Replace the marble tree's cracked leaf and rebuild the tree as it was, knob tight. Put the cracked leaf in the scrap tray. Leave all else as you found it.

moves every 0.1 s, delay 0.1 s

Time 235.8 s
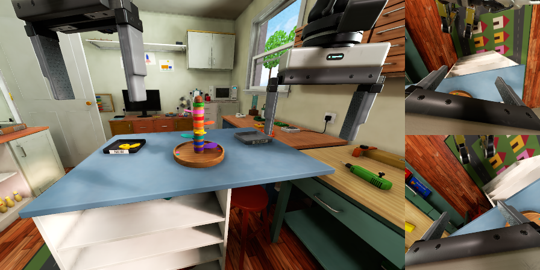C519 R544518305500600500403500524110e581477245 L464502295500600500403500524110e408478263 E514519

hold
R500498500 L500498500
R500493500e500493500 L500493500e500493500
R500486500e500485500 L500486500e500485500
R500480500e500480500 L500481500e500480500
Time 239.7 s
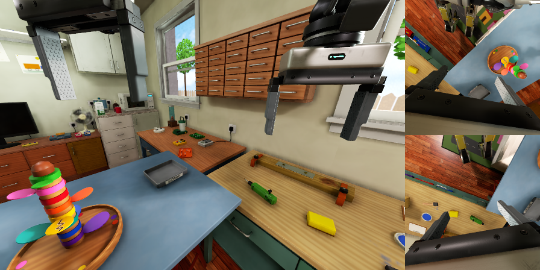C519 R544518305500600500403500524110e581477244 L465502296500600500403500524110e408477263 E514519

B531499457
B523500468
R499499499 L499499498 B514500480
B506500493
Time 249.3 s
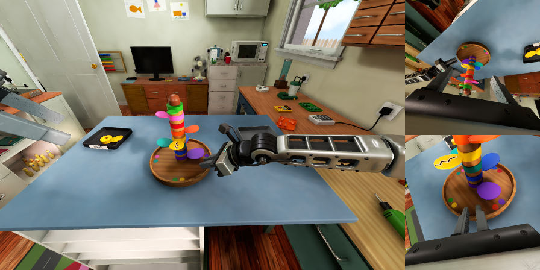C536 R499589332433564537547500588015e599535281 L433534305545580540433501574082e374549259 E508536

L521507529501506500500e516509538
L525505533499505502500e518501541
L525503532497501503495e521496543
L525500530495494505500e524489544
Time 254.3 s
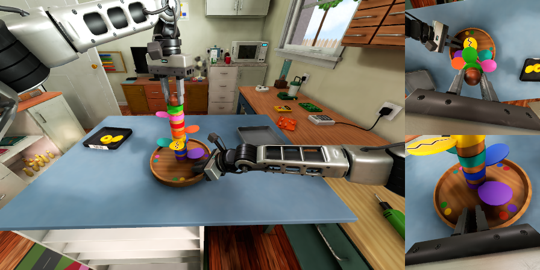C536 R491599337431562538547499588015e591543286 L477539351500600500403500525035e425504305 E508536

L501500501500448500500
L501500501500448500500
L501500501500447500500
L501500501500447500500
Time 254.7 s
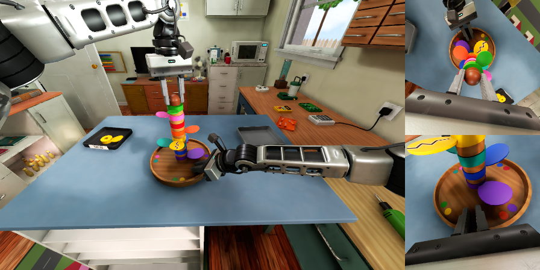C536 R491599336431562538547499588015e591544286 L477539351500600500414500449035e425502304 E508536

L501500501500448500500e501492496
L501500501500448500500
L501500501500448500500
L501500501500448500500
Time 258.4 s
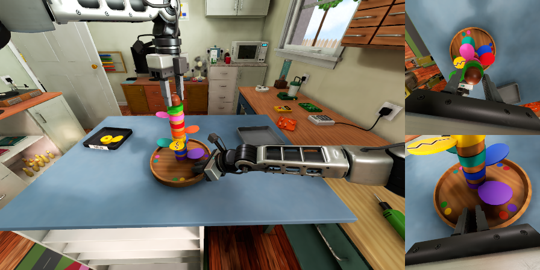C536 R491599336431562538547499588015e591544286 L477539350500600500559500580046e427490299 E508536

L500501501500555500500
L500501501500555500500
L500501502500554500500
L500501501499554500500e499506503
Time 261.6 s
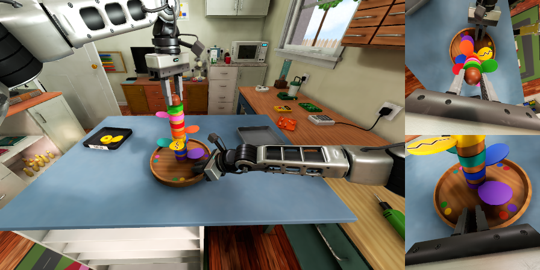C536 R491599336431562538547499588015e591544286 L477539351500600500461500408035e425501304 E508536

L500501501500445500500e501492496
L500501500499445500500
L500501500499444500500
L500501500500444500500
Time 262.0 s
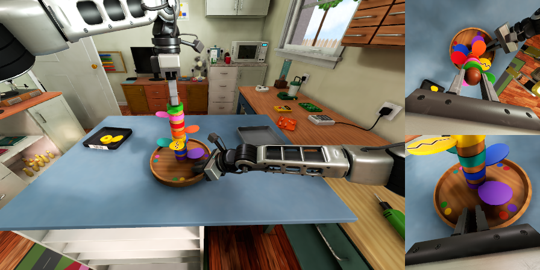C536 R491599336431562538547499588015e591543286 L477539351500600500532500405035e425498303 E508536

L500501500499444500500
L500501500499444500500e503491496
L501501500499445500500
L500501500499445500500
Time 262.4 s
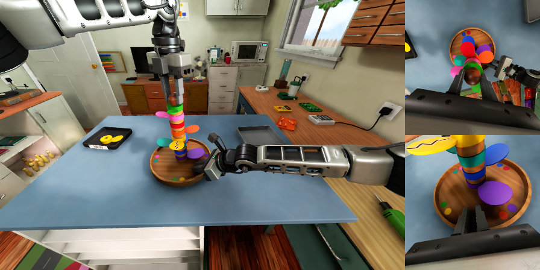C536 R491599336431562538547499588015e591543286 L477539350500600500592500460035e425495301 E508536

L500501500499444500500
L500501500499444500500
L501501500499445500500
L501501500499445500500e505490495
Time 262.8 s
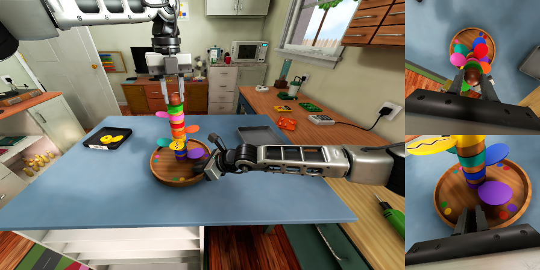C536 R491599336431562538547499588015e591543286 L477539350500600500591500541035e426492300 E508536

L501501500500444500500
L500501500500444500500
L500501501499444500500
L501501501499445500500
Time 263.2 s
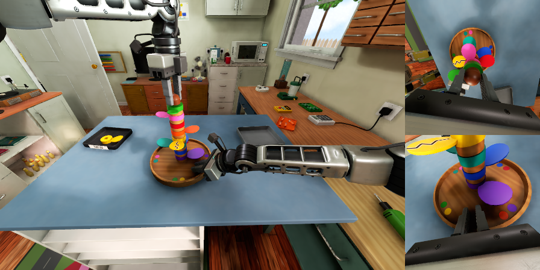C536 R491599336431562538547499588015e591544286 L477539350500600501531499595035e428488297 E508536

L501501501500447500500
L500501501499458500500
L500501501499471500500
L500501501500485500500
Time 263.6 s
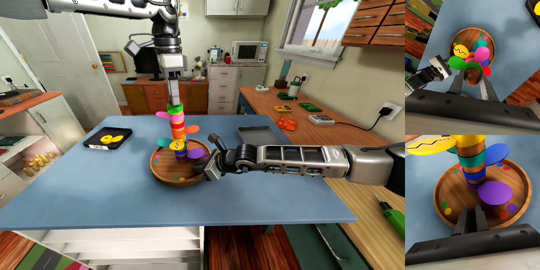C536 R491599337431562538547499588015e591544286 L477539351500600500458500591035e430485296 E508536

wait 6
L501502502
hold
hold
L501502502500510500512
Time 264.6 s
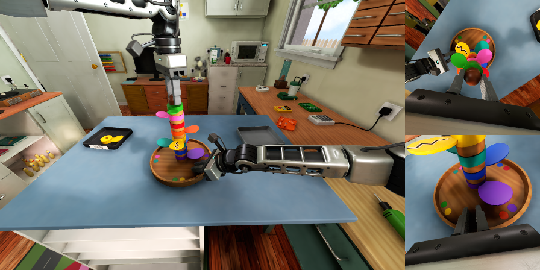C536 R491599337431562538547499588015e591544286 L477539351500600500447500585035e431485296 E508536

L501502502500521500500e500501501
L500502502500536500500
L500500501500549500500
L499500501500555500500
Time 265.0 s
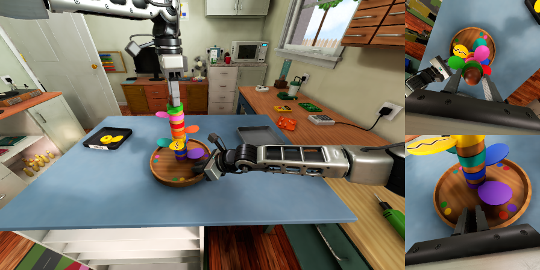C536 R491599336431562538547499588015e591544286 L477539351500600500475500597047e430486296 E508536

L500501501500555500500
L500501501500555500500
L500501501500556500500
L500501502499556500500e498506503
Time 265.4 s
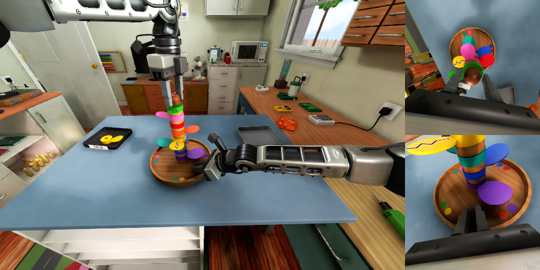C536 R491599336431562538547499588015e591544286 L477539351500600500562500578047e427491299 E508536

L500501502499555500500
L500501501500555500500
L499501501500556499500
L500501501500556500500
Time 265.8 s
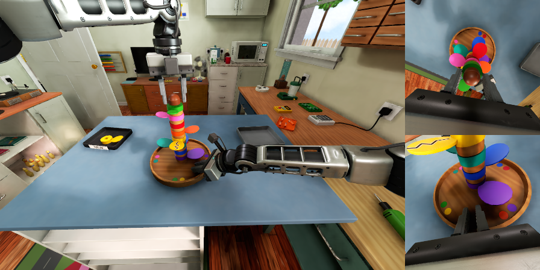C536 R491599337431562538547499588015e591544286 L477539351500600500598500517047e427493300 E508536

L500501501500556500500
L500501501500556500500
L500501501500555500500e499505502
L500501501500555500500
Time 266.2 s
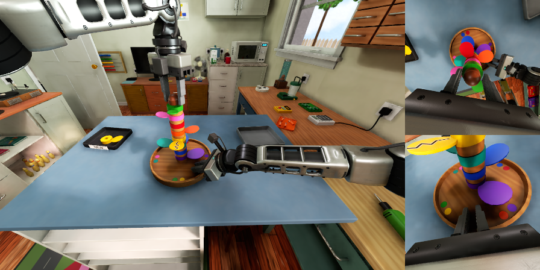C536 R491599336431562538547499588015e591544286 L477539351500600500579500438047e425497302 E508536

L500501501500556500500
L500501502499556500500
L500501502499555500500
L500501501500555500500e499504502
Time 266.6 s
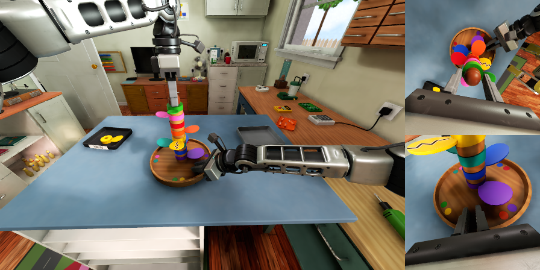C536 R491599336431562538547499588015e591544286 L477539351500600500508500400047e425499303 E508536

L500501501500556499500
L500501501499556499500
L500501501500555500500
L500501501500555500500
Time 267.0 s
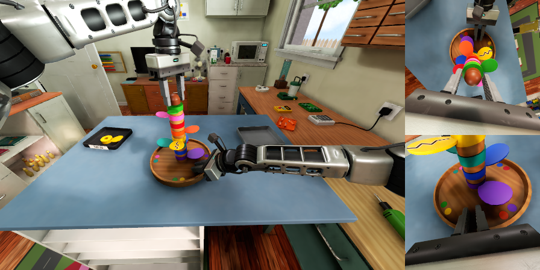C536 R491599336431562538547499588015e591544286 L477539351500600500424500435047e424503305 E508536

L500501501500556500500e500502501
L500501502500556500500
L500500501500553500500
L500501501499542500500
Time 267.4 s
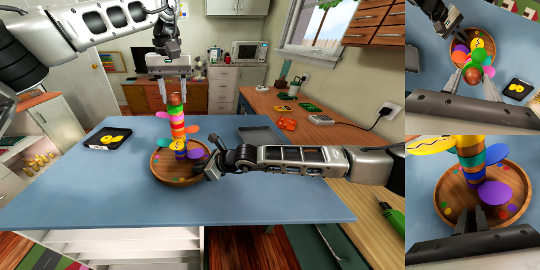C536 R491599337431562538547499588015e591544286 L477539351500600501400500502047e424504305 E508536

L500501501500527500482
L500501501500505500500
L500500501500485500500
L500500501500465500500
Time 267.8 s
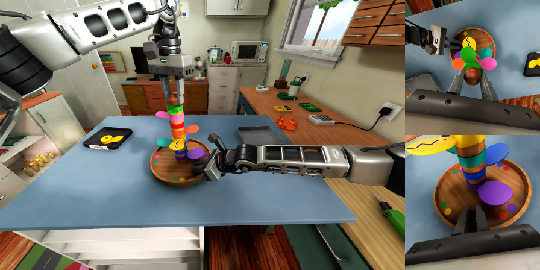C536 R491599336431562538547499588015e591544286 L477539351500600500407500537035e425505306 E508536

L500500501500451500493
L500500501500445500500e501492497
L501500501500444500500
L501500501500444500500
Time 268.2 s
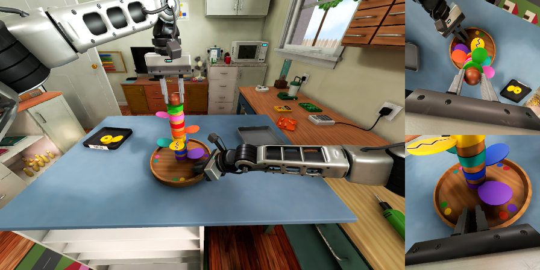C536 R491599336431562538547499588015e591544286 L477539351500600500403500477035e424503305 E508536

L501500501500445500500
L501500501500445500500
L501500501500444500500
L501500501500444500500e502491497
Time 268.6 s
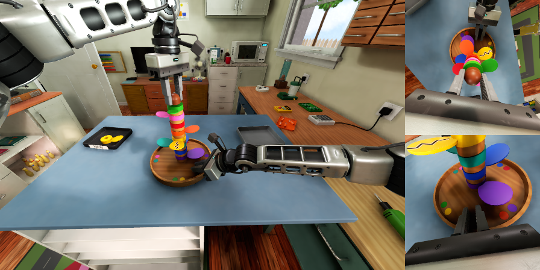C536 R491599336431562538547499588015e591543286 L477539351500600500452500412035e425501304 E508536

L502500501499444500500
L502500502499444500500
L501500502500445500500
L501501502500445500500
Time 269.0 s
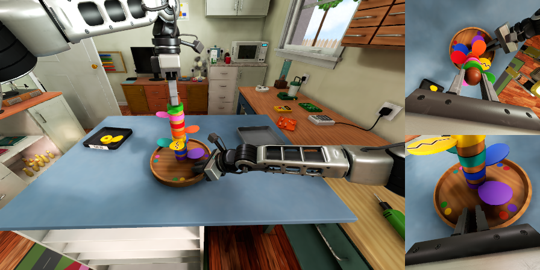C536 R491599337431562538547499588015e591544286 L477539351500600500533500406035e425498303 E508536

L501501502500444500500e503491496
L501500502500444501500
L501500502500444501500
L501500502500444500500
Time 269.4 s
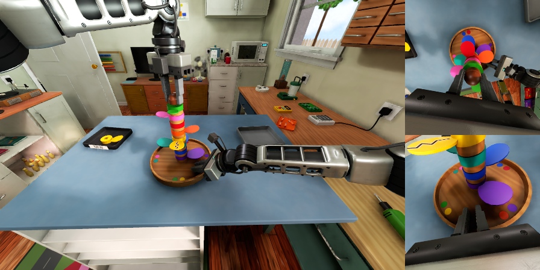C536 R491599337431562538547499588015e591544286 L477539350500600500592500460035e426495301 E508536

L501500502501444500500
L501500502501445501504
L500500502500445500500e504490495
L500500502500444500500
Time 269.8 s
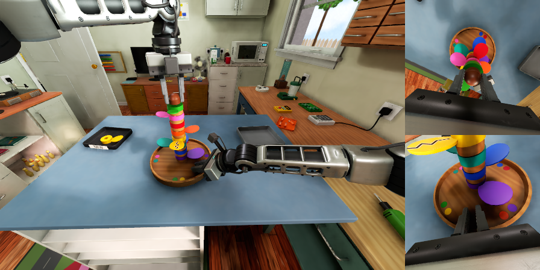C536 R491599336431562538547499588015e591543286 L477539350500600500587500550035e427491299 E508536

L500501502500444501500
L500501502500444501500
L500501502500444500500
L500500502500445500500
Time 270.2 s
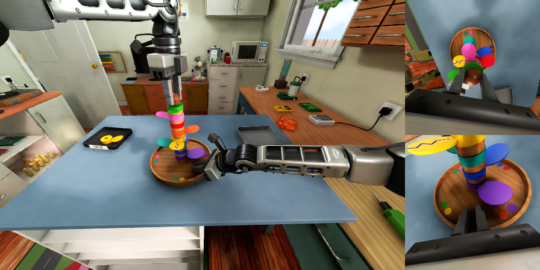C536 R491599337431562538547499588015e591544286 L477539351500600500521500598035e429488297 E508536

L500500502499447500500
L500501502500457500500e507491495
L500500502500471500500
L500498501500486500500
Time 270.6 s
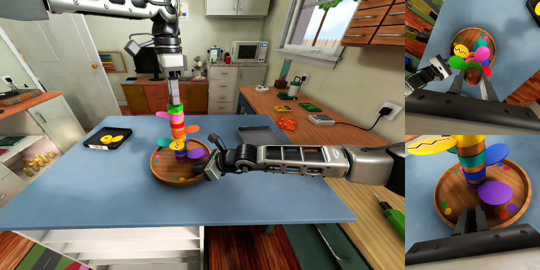C536 R491599337431562538547499588015e591543286 L477539351500600500458500591035e430485296 E508536

L500496501500495500500
hold
hold
hold
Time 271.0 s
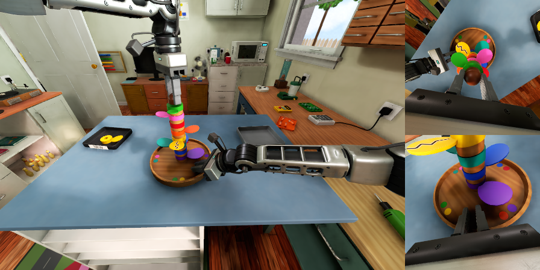C536 R491599336431562538547499588015e591543286 L477538350500600500446500584034e431484295 E508536

hold
hold
L500500501
hold
hold
hold
L500501501
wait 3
L500499501500510500513
L500497501500522500500
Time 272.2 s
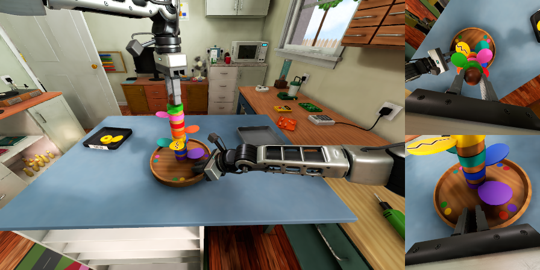C536 R491599336431562538547499588015e591544286 L477538351500600500446500584034e431484295 E508536

L500498501500537500500
L500501502500549500500
L500501502500554500500
L500501501500555500500
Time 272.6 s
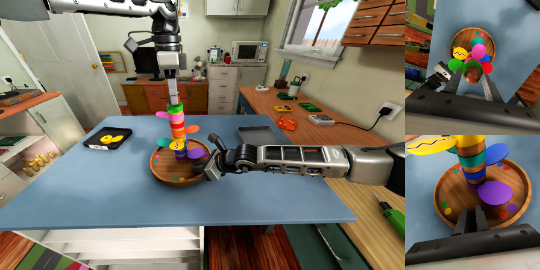C536 R491599336431562538547499588015e591544286 L477537351500600500494500600047e430487297 E508536

L500501501500555500500
L500502501500556500500
L500502501500556500500e498506504
L499501501500556500500
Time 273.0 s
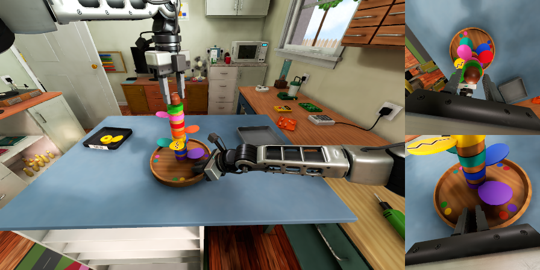C536 R491599336431562538547499588015e591544286 L477538351500600500570500572047e427491299 E508536

L500501501500555500500
L500502502500555500500
L500501501500556500500
L500501501499556500500
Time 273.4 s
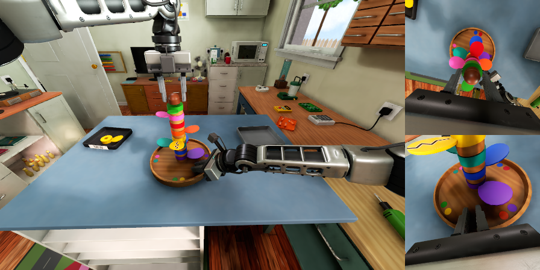C536 R491599336431562538547499588015e591544286 L477538351500600500600500497047e426494301 E508536

L500501501499556500500e499505502
L500502502500555500500
L500501501500555500500
L500501501500556500500
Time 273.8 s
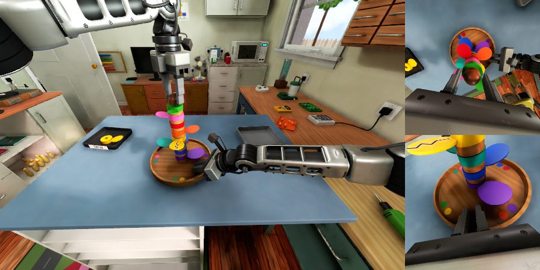C536 R491599336431562538547499588015e591544286 L477538351500600500565500424047e426497302 E508536

L500501501500556499500
L500502501499555500500
L500502501500555500500e500503502
L500501502500556500500
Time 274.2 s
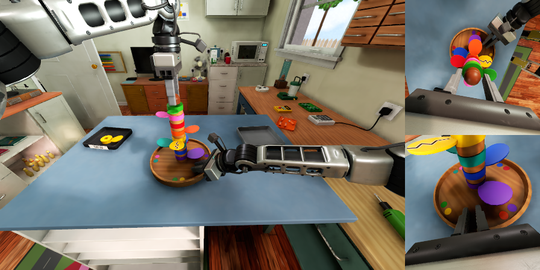C536 R491599336431562538547499588015e591544286 L477538351500600500488500401047e425500304 E508536

L500501501500556500500
L500502501499556500500
L500501501499556500500
L500501501500555500500
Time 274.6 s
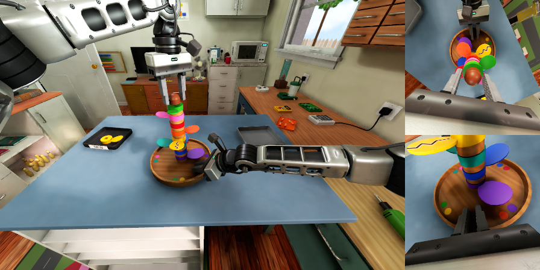C536 R491599336431562538547499588015e591544286 L477538351500600500418500443047e425502305 E508536

L500501501500555500500e499503501
L500501502500553500500
L500501502500542500500
L500502501499527500482
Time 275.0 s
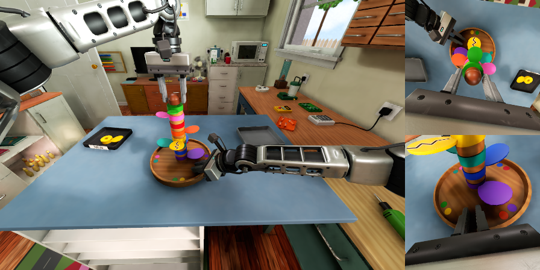C536 R491599337431562538547499588015e591544286 L477539351500600501402500520047e425505306 E508536

L500501501499505500500
L501501501500485500500
L500501501500465500500
L500501501500451500493e499494497
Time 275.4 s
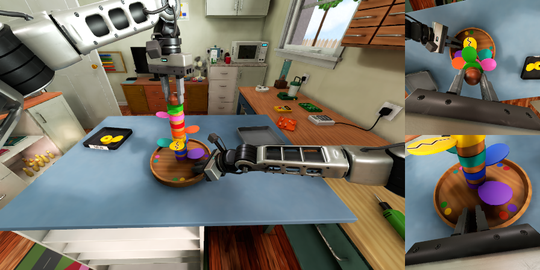C536 R491599337431562538547499588015e591544286 L477539351500600500403500526034e425505306 E508536

L501501501500445500504
L501501501500444500500
L501501501500444500500
L501501501500445500500
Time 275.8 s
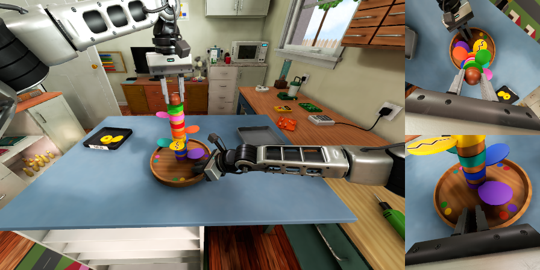C536 R491599336431562538547499588015e591544286 L477539351500600500410500457034e425503305 E508536

L501501501500445500500e501493497
L501501501500444500500
L501501501500444500500
L501501501500445500500
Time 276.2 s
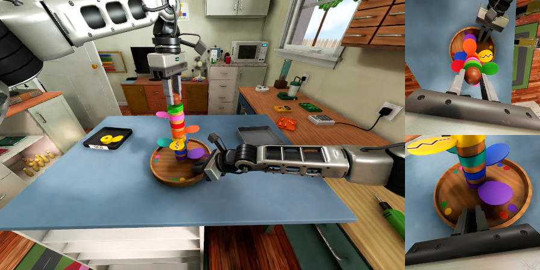C536 R491599337431562538547499588015e591544286 L477539351499600500471500404034e425500304 E508536

L502501502500445500500
L502501502500444500500e502492496
L501501502501444500500
L501501502501444500500
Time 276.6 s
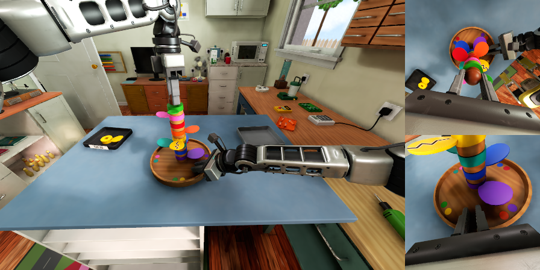C536 R491599337431562538547499588015e591544286 L477539351500600500551500414034e426498303 E508536

L501501502500444500500
L501501502500445500500
L501501502500445500500e503491495
L501501503500444500500
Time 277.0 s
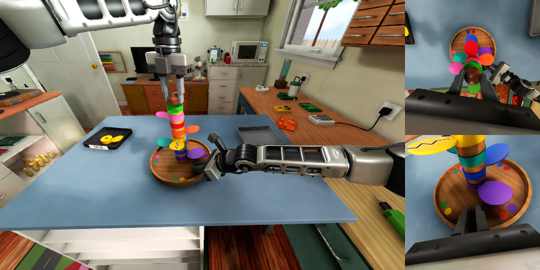C536 R491599337431562538547499588015e591544286 L477539350500600500600500490034e426494301 E508536

L501500503500444500500
L500500502501444500500
L500500502501444500500
L500501502500444500500
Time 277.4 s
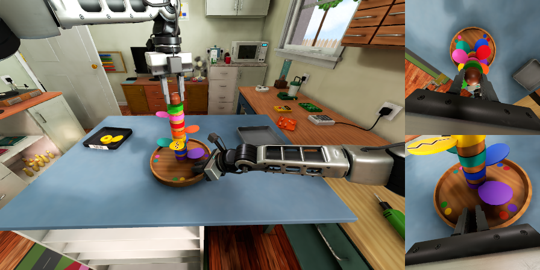C536 R491599336431562538547499588015e591543286 L477538350500600500581500559034e427492300 E508536

L500501502500445500500
L500501502500445500500e506489494
L500501502500444500500
L500500502500446500500
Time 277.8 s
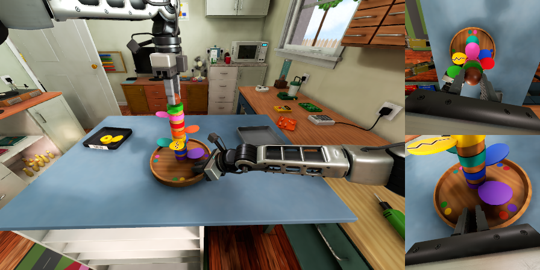C536 R491599336431562538547499588015e591543286 L477538351500600500511500599034e429488297 E508536

L500500501499458500500
L500500501499472500500
L500499501500485500500
L500497501
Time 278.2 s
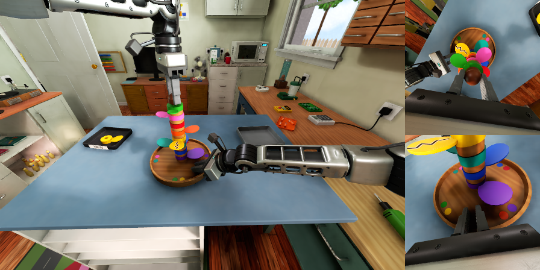C536 R491599336431562538547499588015e591544286 L477538351500600500450500586034e431485296 E508536

L500498501
hold
hold
hold
hold
